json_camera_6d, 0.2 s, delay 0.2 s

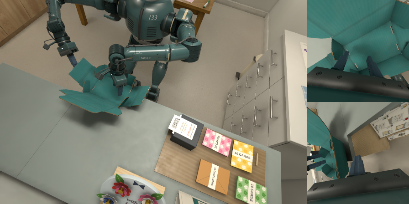R -413 -186 842, 28 88 39, -79 -2 61, 0. L -177 -67 776, -17 56 81, -45 -78 44, 55. Base. Camera 741, 10 -47 -88
{"right": {"position": [-0.413, -0.186, 0.842], "rotation": [-0.542, 0.480, -0.689, -0.792, -0.019, 0.610], "gripper": 0.000}, "left": {"position": [-0.177, -0.067, 0.776], "rotation": [-0.878, 0.283, -0.386, -0.446, -0.777, 0.444], "gripper": 0.055}, "base": [0.000, 0.000, 0.000]}

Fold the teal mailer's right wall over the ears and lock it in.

{"right": {"position": [-0.426, -0.147, 0.823], "rotation": [-0.561, 0.418, -0.715, -0.795, -0.031, 0.605], "gripper": 0.001}, "left": {"position": [-0.148, -0.084, 0.749], "rotation": [-0.991, -0.072, -0.113, 0.002, -0.853, 0.522], "gripper": 0.104}, "base": [0.000, 0.000, 0.000]}
